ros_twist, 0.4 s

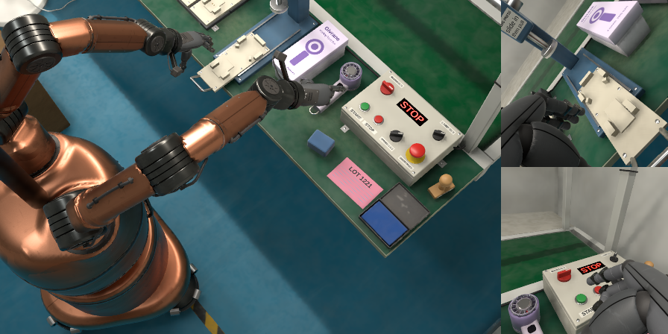R 680 -267 187, 56 36 -74, 56 -83 2, 61, tips 13 -10 103, 13 89 104, 5 36 62, -8 34 56. L 518 45 109, 0 0 -100, -100 0 0, 81, tips 13 10 103, 18 -89 104, 3 -89 105, -11 -90 102. Camera 112 -803 1513, 21 34 -92, 77 -64 -6

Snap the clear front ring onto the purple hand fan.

right_twist: {linear: {x: -0.031, y: -0.006, z: 0.006}, angular: {x: 0.00, y: 0.00, z: 0.00}}
right_gripper: {position: 0.060}
right_thumb: {thumb_x: 0.000, thumb_y: 0.000, thumb_z: 0.000}
right_index: {index_x: 0.000, index_y: 0.000, index_z: 0.000}
right_middle: {middle_x: 0.000, middle_y: 0.000, middle_z: 0.000}
right_ring: {ring_x: 0.000, ring_y: 0.000, ring_z: 0.000}
left_twist: {linear: {x: 0.000, y: 0.000, z: 0.000}, angular: {x: 0.00, y: 0.00, z: 0.00}}
left_gripper: {position: 0.081}
left_thumb: {thumb_x: 0.000, thumb_y: 0.000, thumb_z: 0.000}
left_index: {index_x: 0.000, index_y: 0.000, index_z: 0.000}
left_middle: {middle_x: 0.000, middle_y: 0.000, middle_z: 0.000}
left_ring: {ring_x: 0.000, ring_y: 0.000, ring_z: 0.000}
